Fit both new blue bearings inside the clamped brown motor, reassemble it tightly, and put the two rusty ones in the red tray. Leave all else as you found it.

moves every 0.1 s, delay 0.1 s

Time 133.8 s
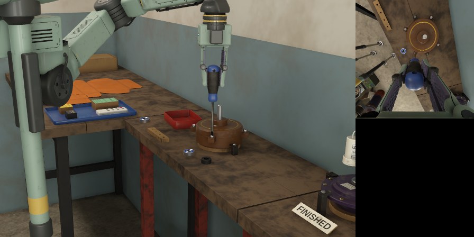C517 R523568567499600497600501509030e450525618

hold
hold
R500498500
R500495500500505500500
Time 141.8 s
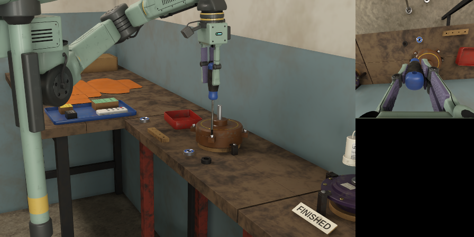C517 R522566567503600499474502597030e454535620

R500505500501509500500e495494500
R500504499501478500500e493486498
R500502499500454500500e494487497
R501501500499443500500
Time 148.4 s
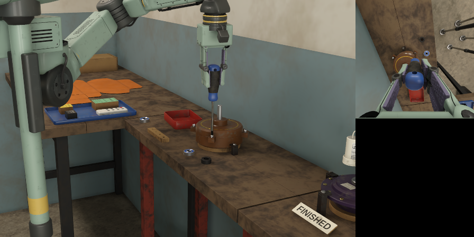C517 R523567567500600504406501467030e452525617

R500501501500442500500e501499499
R500501501500442500500e501501500
R500501501500442500500e502504501
R500501501500442500500e501503501
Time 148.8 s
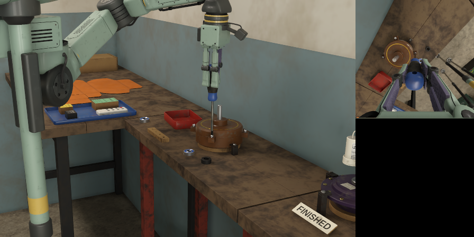C517 R523567567498600502464501407030e452525616

R500501500500442500500e499501501
R500501500500441500500e499502502
R499501500500443500500e497500502
R499501501500442500500e497502503
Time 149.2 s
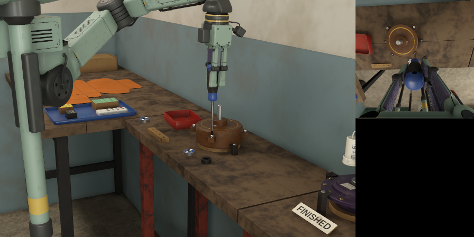C517 R523567567497600500548501412030e452526617

R499501500500441500500e496500502
R499501500500442500500e497501502
R499501500500446500500e497502503
R500501500499465501500
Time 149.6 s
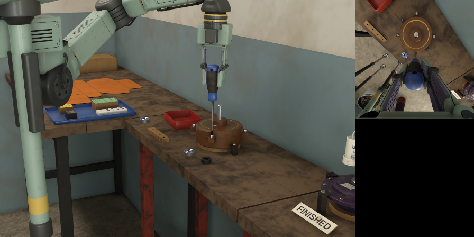C517 R523567567499600498598501479030e450526618

R500501500499488501500
hold
R500501499500500500500
R500501500
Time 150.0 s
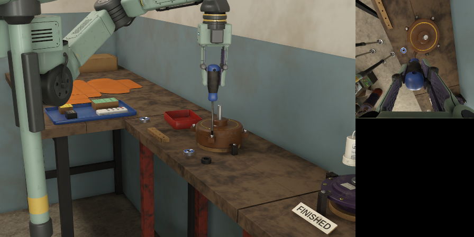C517 R523567567499600497599501511030e450526618

hold
R500498500
R500495500500505500500
R500495500500525500500
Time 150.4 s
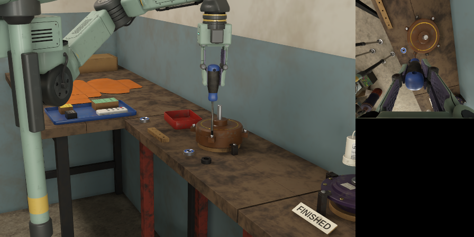C517 R523567567499600497599501511030e450525618

R500498500500546500500
R501500500500555501500e516522502
R501500500500557500500
R501500499500558500500e508508499
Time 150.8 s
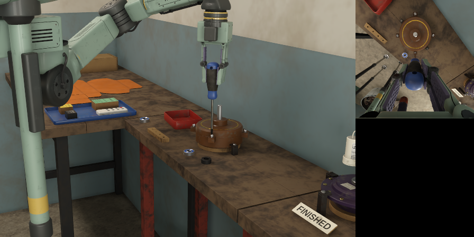C517 R523566567497600498590501456030e454531619

R500500499500558500500e503499498
R500499499500558500500e501496498
R501500500500557500500e502500499
R501500500500558500500e501499499
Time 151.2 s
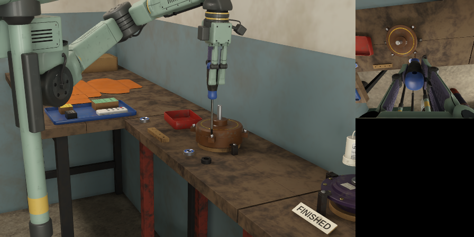C517 R523566567497600500524501403030e456533618

R500500499500557500500e501501500
R499499499500559500500e499499500
R500500499500559500500e499501501
R500500500500559500500e498500501
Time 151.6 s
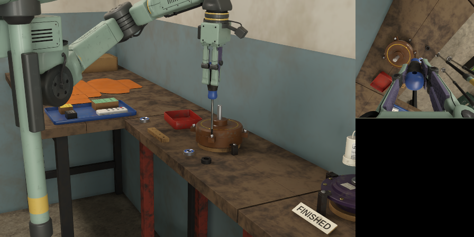C517 R523566567498600503443501418030e457533618

R499500500500558500500e496499502
R499499500500558500500e496500502
R499499499500558500500e497500502
R500500499500558500500e498503503
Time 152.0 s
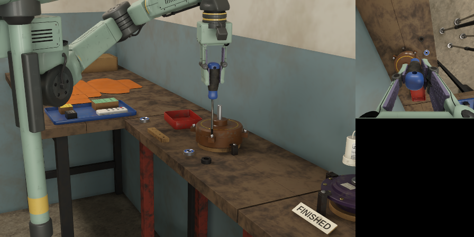C517 R523566567501600503400501492030e455533619

R500500500500557500500e497502503
R499500501500557501500e498503502
R499499501500559501500e496499502
R499500500500558500500e499504502
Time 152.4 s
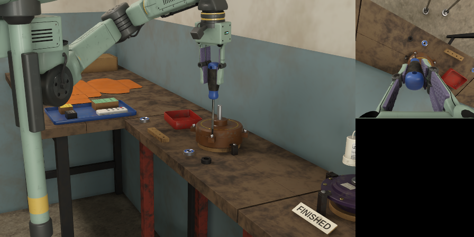C517 R523566567503600501429501570030e455534620

R499500500500553500500e498500501
R500503500500534500500e496497501
R500505500500509500500
R500505499500478500500
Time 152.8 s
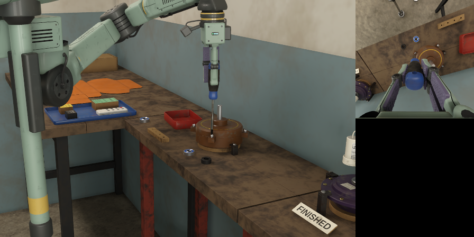C517 R523566567503600499493501600030e453534620

R500503499500454500500e494488497
R501501500499444500500
R501501500499442500500
R501501500500441500500e499491496
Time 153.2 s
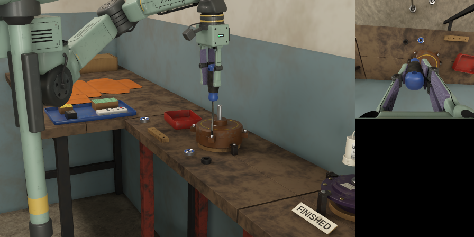C517 R523567567503600501443501582030e451529619

R501501499500442500500e503498498
R501501500500441500500e504500498
R501501500500442500500e502497497
R500501501500442500500e502499498
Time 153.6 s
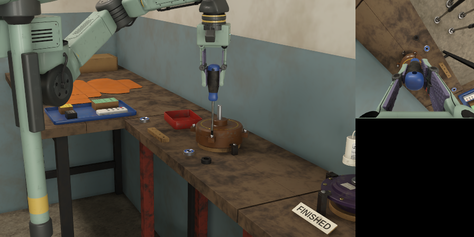C517 R523567567501600503400501509030e451526617

R500501501500442500500e502501500
R500501501500442500500e501499499
R500501501500442500500e503502500
R500502500500441500500e500498499
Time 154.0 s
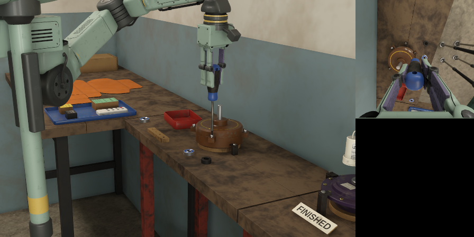C517 R523567567499600503428501430030e452525616

R500502501500441500500e500500500
R500501501500442500500e499500500
R500501501500442500500e499503502
R500501500500441500500e499502502
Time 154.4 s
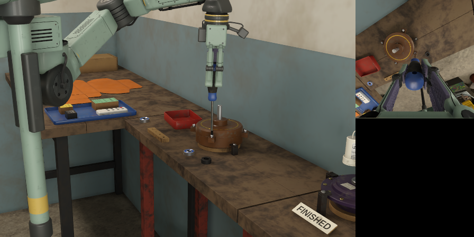C517 R523567567497600501507501400030e452525616

R500501500500443500500e498501502
R499501500500442500500e498505504
R499501501500442500500e496502503
R499501501499441500500e496501503
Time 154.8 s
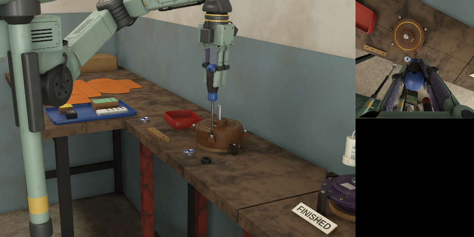C517 R523567567497600499580501441030e451526617

R499501500500445500500e497502503
R500501499500467500500
R500501500500488500500
hold
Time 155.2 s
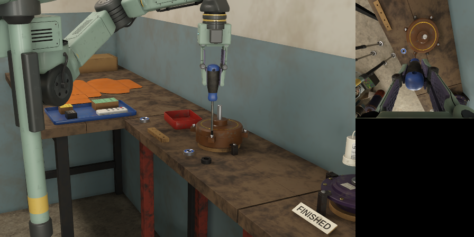C517 R523567567499600497600501509030e450526618

hold
R500500500
R500499500
R500498500
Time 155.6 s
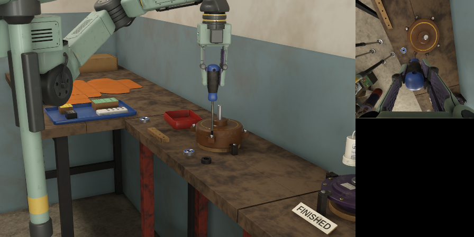C517 R523567567499600497599501511030e450526618

R500497500
R500497500
R501498500
R501498500
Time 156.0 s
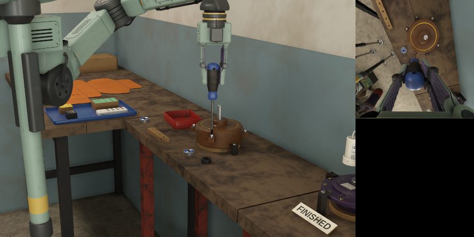C517 R523566567499600497599501510030e450525618

R500498500
R499497500
R500497500
R500495500
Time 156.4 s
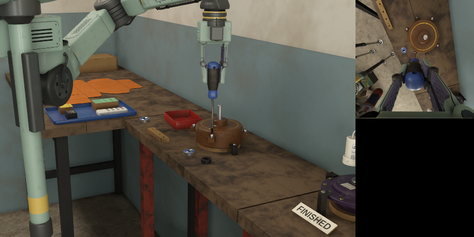C517 R523565567499600497599501510030e450525618

R501493498500501501500
R503491492500508501500
R507492483499517501500
R512498473498525502500
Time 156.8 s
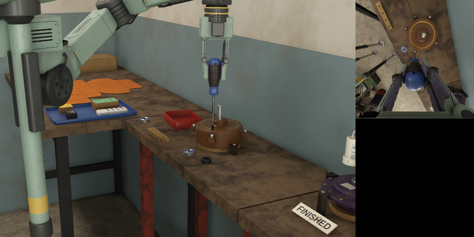C517 R524562565498600497600502502030e451524616

R515505465498529503500
R518509460497533503500
R519509458496535503500e542518474
R519509456495536503500
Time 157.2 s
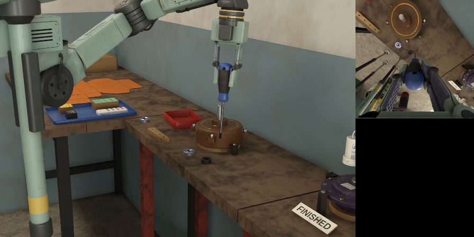C517 R531564549491600495590506457030e466528609

R519510457495535502500
R519510456494535502500
R518510457493533502500e529508463
R519510458494523502500e523502462
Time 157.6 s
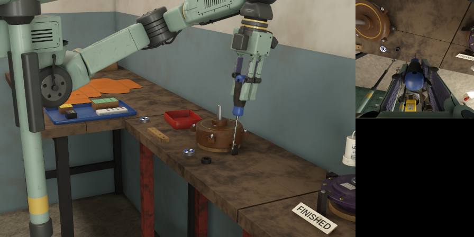C517 R539568530484598493555504417030e483535594

R519510459496512503500e520503461
R515516466497505503500
R511522476498501502500
R506524487
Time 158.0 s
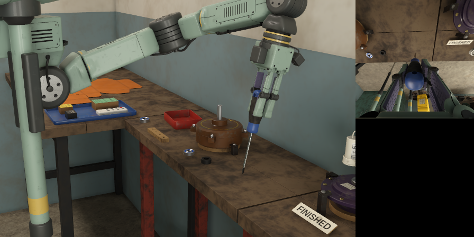C517 R546575514478597491539501408030e493537578

R504522497
R512517505500499498500
R522513510501499496500
R527516512503500495500
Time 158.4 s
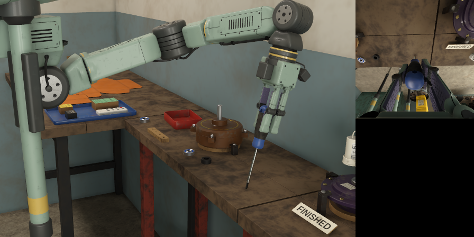C517 R551582514478597490540500408030e495542576

R527519512503500495500
R525523511503500494500
R523526510503500494500
R521525509502500494500
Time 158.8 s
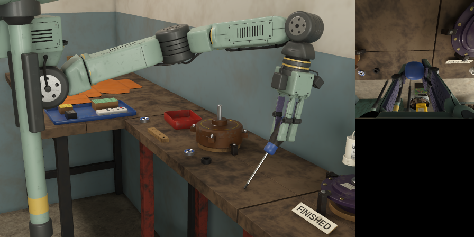C517 R562590518484599493540500408031e497545572

R520525509502500494500
R518528509503500494500
R515529507503500495500
R513530506502500495500
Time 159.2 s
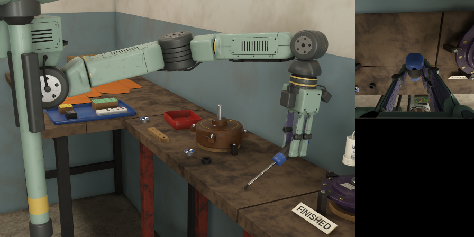C517 R570601522491600496540500409031e498549571

R511530505502500494500
R508530503502500494500
R505528502502500495500
R503518501502500496500
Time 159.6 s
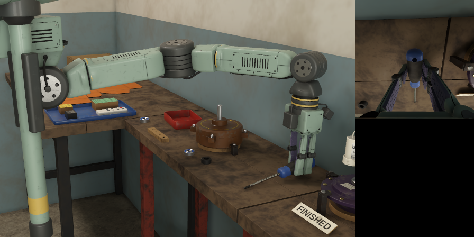C517 R574614524497600499540500408030e499554573

R501506501501500497517
hold
hold
hold
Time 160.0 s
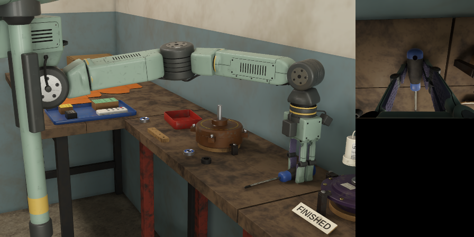C517 R574617524500600500540500408040e499556574

hold
hold
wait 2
R500487500
R500474500500500500514
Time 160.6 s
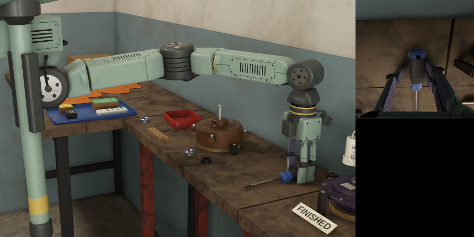C517 R574617524500600500540500408048e499556574

R499463501
R497459505500502500500
R489461515500512501500
R481467526500522501500
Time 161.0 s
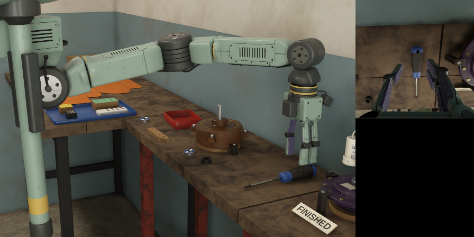C517 R573602525501600500539500408061e498549574

R475475535500528500500
R473484539500530500500
R471488542500531501500
R471489541500530501500
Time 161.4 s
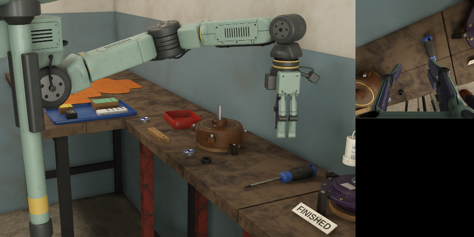C517 R563591539501600500501500400062e489543589

R470488542500531501500
R471488540500531501500e472502534
R471488542500531501500e471505533
R471489542500531501500e469501530
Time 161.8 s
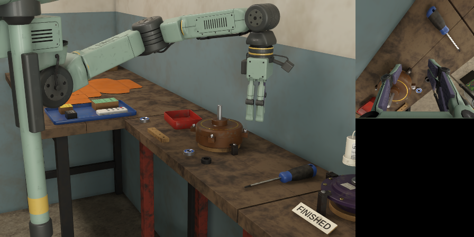C517 R551586556501600500457500410062e477542606

R471489542500531501500e463489527
R470489542500530500500e462489525
R471492540500527500500
R473499539500524501500e465499520
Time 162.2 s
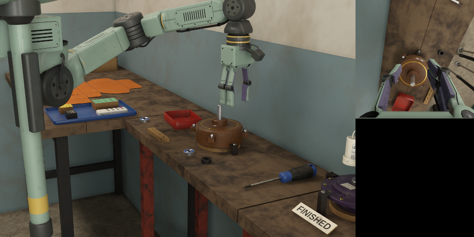C517 R538581574501600500422500438062e461540618

R482517526501514501500e473499514
R491534512e486506509
R497539504
R500534501
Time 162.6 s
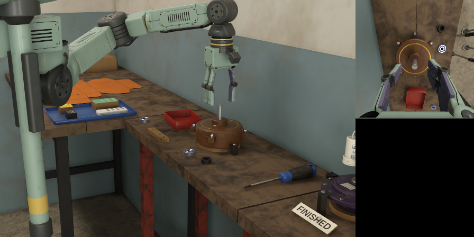C517 R530587585501600500410501457062e449541625

R500525500
R500517500500500500460
R500509500500500500460
R500502500499500500460
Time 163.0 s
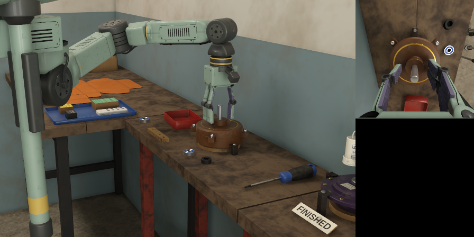C517 R529599586500600501410500457062e449546626

R500500500500500500460
R500500500500500500460
R500500499500500500460
R500500500500500500490
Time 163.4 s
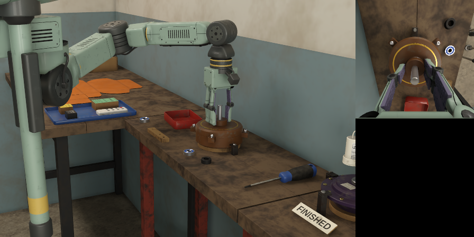C517 R529600586500600500410500457044e449547627

R500500500500500500490
R500500500500500500490
R500498500
R500496500
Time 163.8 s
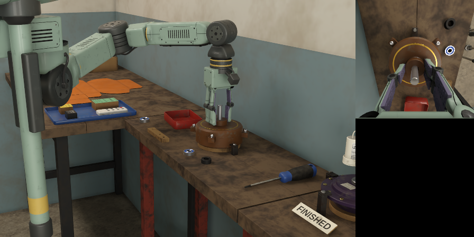C517 R529600586500600500410500457044e449547627

R500493500
R500492500
hold
R500498500
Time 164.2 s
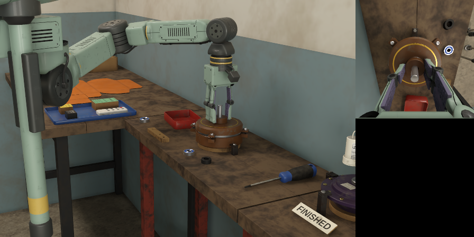C517 R529597586500600500410500457044e449546626

hold
hold
R500491500
R500483500
R500477500
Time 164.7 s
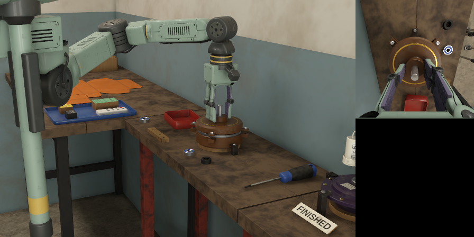C517 R530596586500600500410500457044e449545626

R500473500
R500465500
R501459498
R506462488
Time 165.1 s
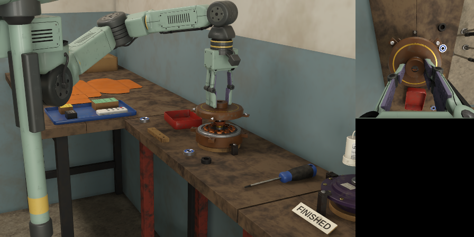C517 R530584586500600500410500457044e449539624

R512471476
R518489464
R521506457
R523513454
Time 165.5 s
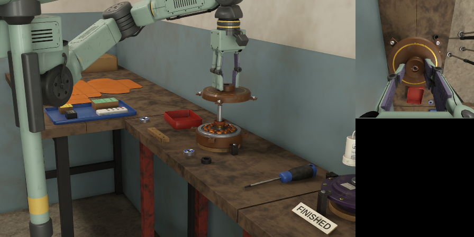C517 R534572576500600500410500457044e457533618

R523514454
R522517456
R521522458
R517532466
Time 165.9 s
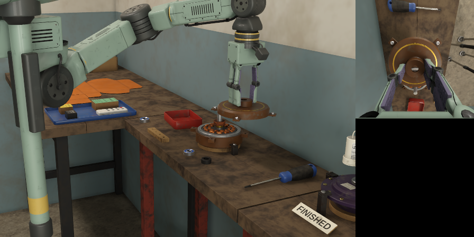C517 R544579556500600501410500457044e472534607

R513541474
R507544486
R503544493
R500537498
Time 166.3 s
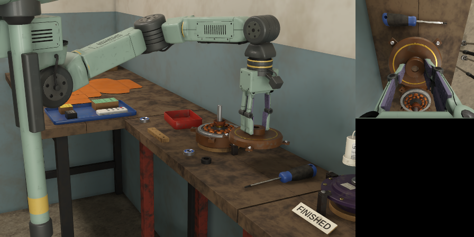C517 R550596545500600501410500457044e480542601

R500529500
R500520501
R500514501
R499507500
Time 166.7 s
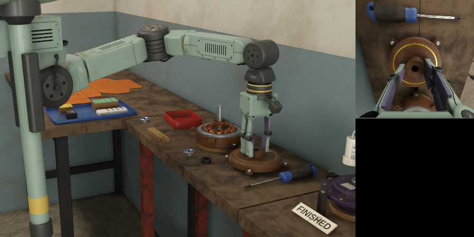C517 R551609544500600500410500457044e481548603

hold
hold
hold
R500500500500500500516
hold
